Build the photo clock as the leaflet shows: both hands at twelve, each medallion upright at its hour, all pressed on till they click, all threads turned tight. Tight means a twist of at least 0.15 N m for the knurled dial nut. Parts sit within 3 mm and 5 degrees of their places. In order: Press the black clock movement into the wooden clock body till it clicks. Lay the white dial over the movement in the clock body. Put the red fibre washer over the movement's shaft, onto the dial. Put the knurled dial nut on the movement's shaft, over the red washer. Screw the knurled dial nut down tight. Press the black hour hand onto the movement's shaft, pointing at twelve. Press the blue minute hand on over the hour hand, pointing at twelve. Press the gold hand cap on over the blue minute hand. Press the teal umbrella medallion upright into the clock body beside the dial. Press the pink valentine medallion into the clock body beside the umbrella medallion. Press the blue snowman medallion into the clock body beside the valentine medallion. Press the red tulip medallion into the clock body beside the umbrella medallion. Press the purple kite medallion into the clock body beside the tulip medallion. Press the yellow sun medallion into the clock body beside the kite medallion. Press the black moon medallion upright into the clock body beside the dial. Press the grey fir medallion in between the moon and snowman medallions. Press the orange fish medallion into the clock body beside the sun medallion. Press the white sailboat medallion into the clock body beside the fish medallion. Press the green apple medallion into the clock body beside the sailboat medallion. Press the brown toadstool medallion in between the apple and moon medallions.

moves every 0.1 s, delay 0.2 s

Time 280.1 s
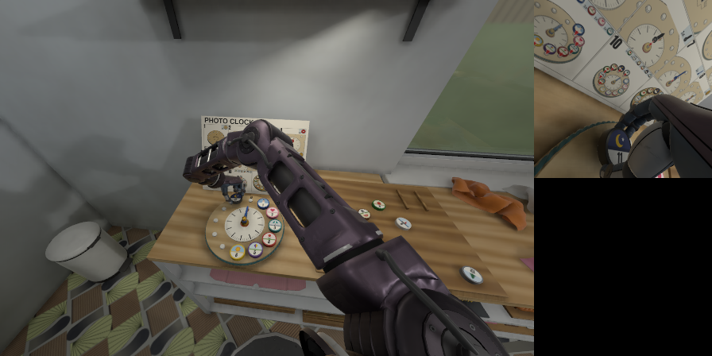C542 R470625360523595479559504581039t513511604i520562606m505564605r491536547l482535543e497547322

R499508499
R500504499
Rt502518498i499492499
R500503499t502520497i499491499m500492498
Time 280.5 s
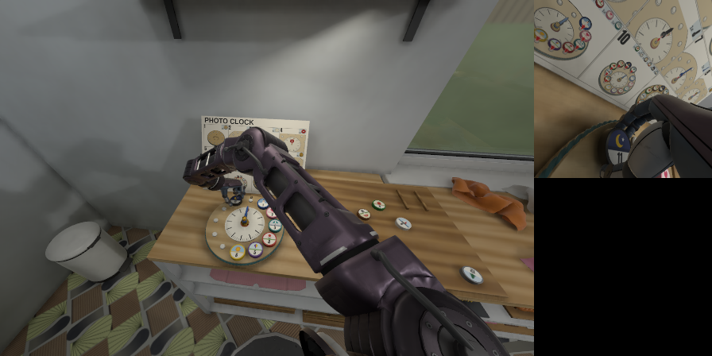C542 R469628360523595479561503579039t513511604i520562605m505564605r491536547l482535543e496550321

Rt502522496i499490498m500491497
Rt502523495m500490497
R501501499e500497499
R500496498e498494499
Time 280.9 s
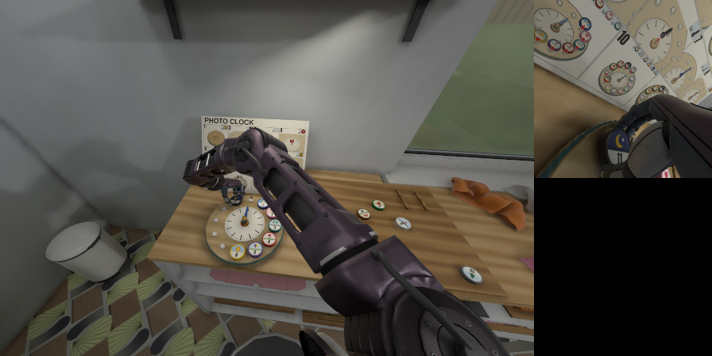C542 R469628361523595479561503579039t513511605i520562605m505563604r491536547l482535543e495550321

R500492498e499491499
R500489499t501519497i498491499m500492498
R500490499t500516498i499492499m500493499
Rm500493498
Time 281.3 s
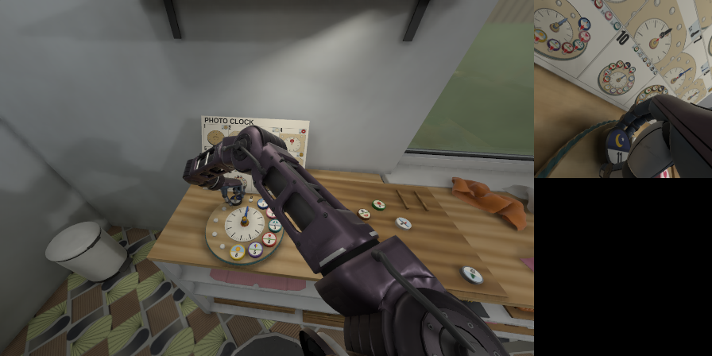C542 R469626360523595479561503579038t514512604i520562605m505563604r491536547l482535543e495547320

hold
hold
R500504499499500499500
R501510498499499499500
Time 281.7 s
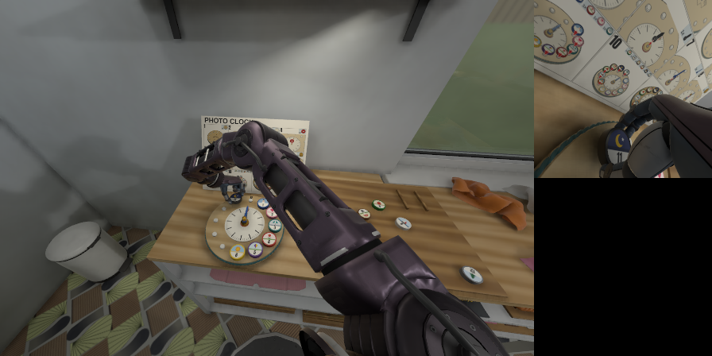C542 R469625360523595479561503579039t513511605i520563606m505564605r491536547l482535543e495547320

R501512498
R500509499
R500505499
Rt502519497m500492498
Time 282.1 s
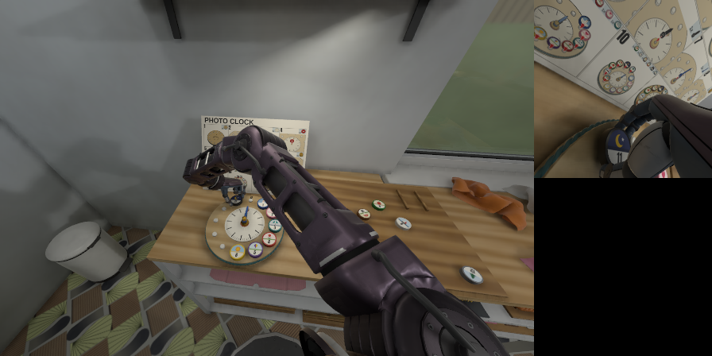C542 R470628360524595478560503580039t513511605i520562605m505563605r491536547l482535543e495549320

Rt502522496i499491498m500491498
Rt502524495i499490498m500490497
Rm500491497
R500501498
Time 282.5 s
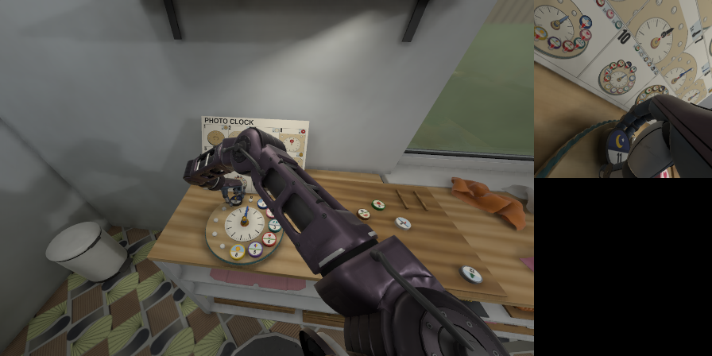C542 R470628361524595479560503580039t514511605i519562605m505563605r491536547l482535543e494550321

R500497498t501523495
R501493499
R501489499t500519497i499491499m500492498
R500489499t500516498i499492499m500493499
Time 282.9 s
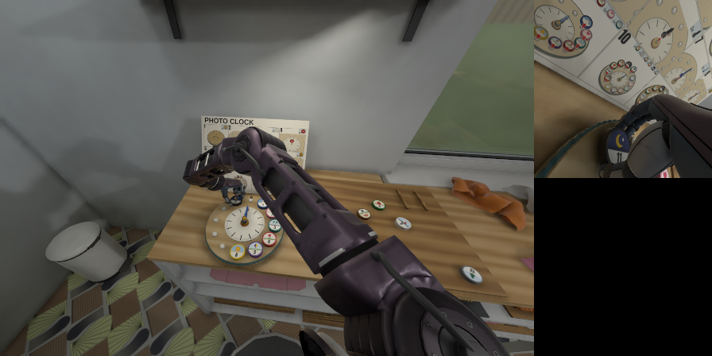C542 R470628360524595478560503580038t514512605i520563605m505563604r491536547l482535543e495549320

Rm500493498
hold
hold
hold
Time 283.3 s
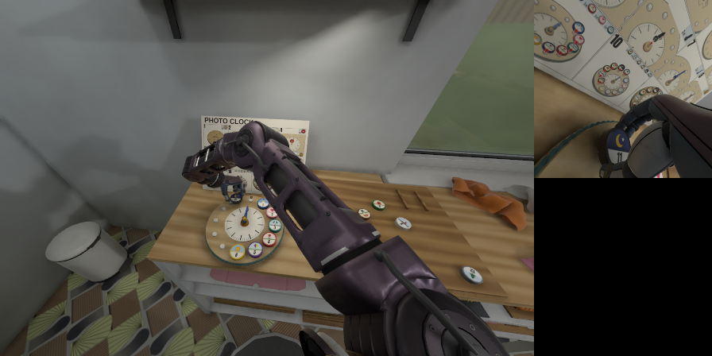C542 R470625360524595478560503580039t513511605i520563606m505564605r491536547l482535543e496547321

R500505498499500499500e496504498
R500510498e495508498
R500512498e496510499
R500509499e498508500
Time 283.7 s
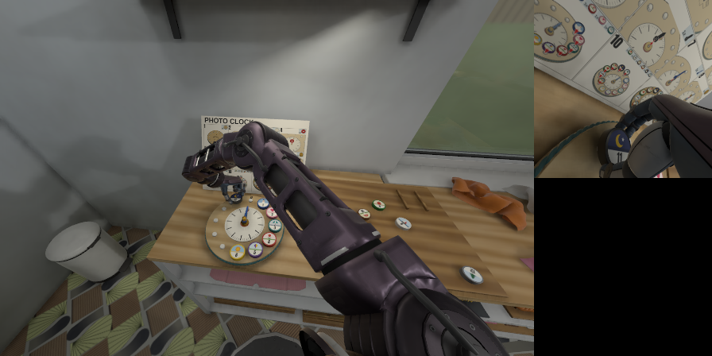C542 R470626360525594477560504580039t513511605i520563606m505564604r491536547l482535543e494548320

Rt502518497m500492498e498505500
R500505499499500500500t503520496i499491498m500491497
Rt503522495m500490497
Rt503522495i499490498
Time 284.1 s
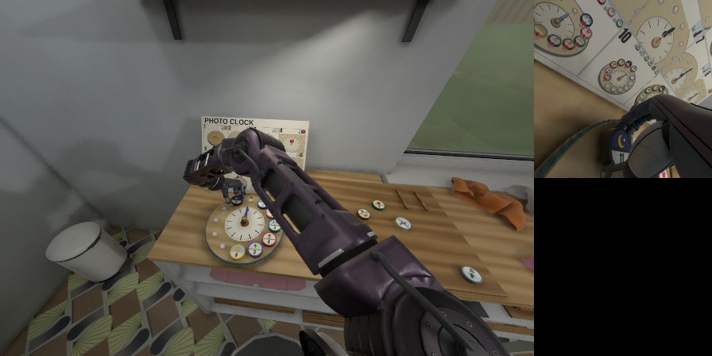C542 R470628361525594478560503580038t512512605i519562605m505564604r491536547l482535543e494550321

R500504498
R500502498
R500497498
R500493498
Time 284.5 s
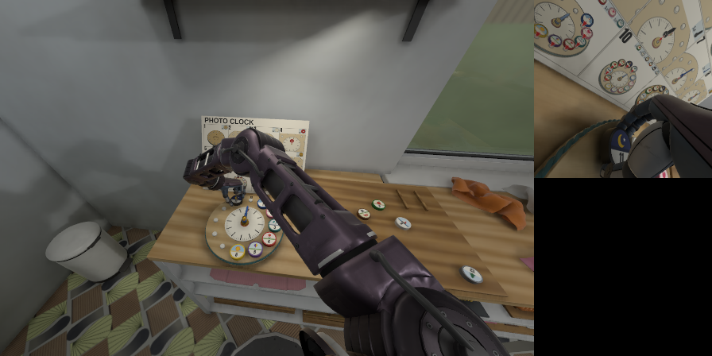C542 R470628360525594477560503580038t513512604i519562605m505564604r491536547l482535543e494550320

R500489499
R500490499
hold
R500498499
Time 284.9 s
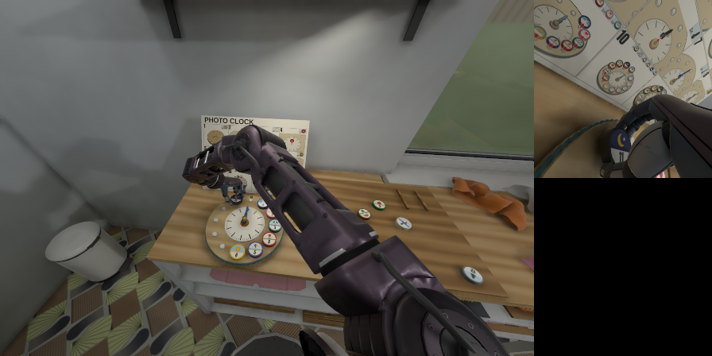C542 R470625360525594476560504580038t513513604i519563605m505564604r491536547l482535543e495547320

hold
hold
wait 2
R500499498e497498499
Re497498499
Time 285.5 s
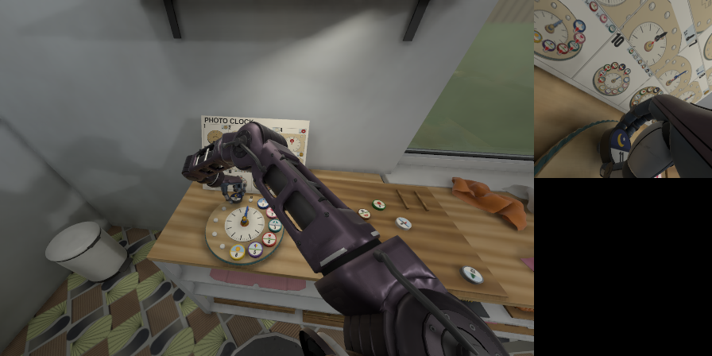C542 R470625360525594476560504580038t513513604i519563605m505564604r491536547l482535543e495547320

hold
hold
R498504499503499498500
R496510499506497496500
R496512498505498496500t500521496m500489497
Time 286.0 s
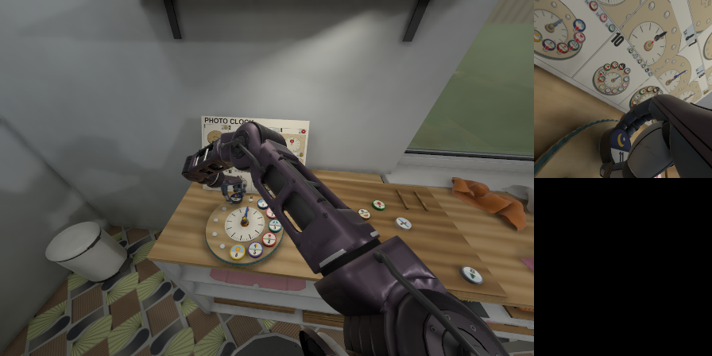C542 R470625360525594476560504580038t513513604i519563605m505564604r491536547l482535543e494547320

R498510498503499498500
hold
hold
R500499499
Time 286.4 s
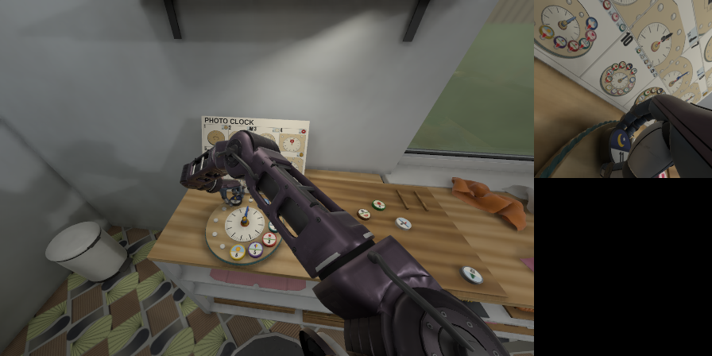C542 R469629360529594483559497581038t513512604i519562605m505564604r491536547l482535543e491550319

R500494498
R501491498
R501489498
R500492499
